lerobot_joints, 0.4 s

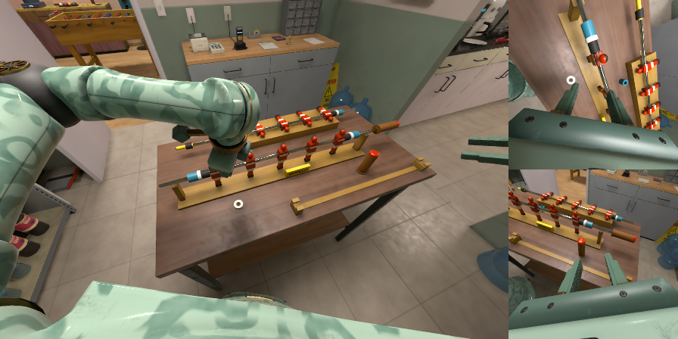R joints 24 67 3 75 139 -87 -55, 514 -508 222, 62 60 -51, 78 -56 29, 42. L joints 100 28 -91 123 120 -126 42, 413 110 195, 32 18 -93, 94 -13 30, 52. Torso joints 370. Base. Head 7 50. Camera 131 9 522, 63 8 -77, 12 -99 0
{"right_j1.pos": 24.1, "right_j2.pos": 67.3, "right_j3.pos": 3.2, "right_j4.pos": 74.8, "right_j5.pos": 138.6, "right_j6.pos": -87.0, "right_j7.pos": -54.8, "right_grip.pos": 38, "left_j1.pos": 99.7, "left_j2.pos": 28.1, "left_j3.pos": -90.6, "left_j4.pos": 123.3, "left_j5.pos": 120.5, "left_j6.pos": -126.3, "left_j7.pos": 42.4, "left_grip.pos": 47, "t1.pos": 370.1, "forward.pos": 0.0, "left.pos": 0.0, "turn_left.pos": 0.0, "pan.pos": 6.9, "tilt.pos": 50.4}

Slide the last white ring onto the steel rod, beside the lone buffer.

{"right_j1.pos": 24.0, "right_j2.pos": 67.2, "right_j3.pos": 3.3, "right_j4.pos": 74.9, "right_j5.pos": 138.6, "right_j6.pos": -87.0, "right_j7.pos": -54.8, "right_grip.pos": 38, "left_j1.pos": 96.4, "left_j2.pos": 13.9, "left_j3.pos": -103.5, "left_j4.pos": 111.7, "left_j5.pos": 124.6, "left_j6.pos": -129.7, "left_j7.pos": 43.4, "left_grip.pos": 47, "t1.pos": 370.3, "forward.pos": 0.0, "left.pos": 0.0, "turn_left.pos": 0.0, "pan.pos": 7.0, "tilt.pos": 50.4}
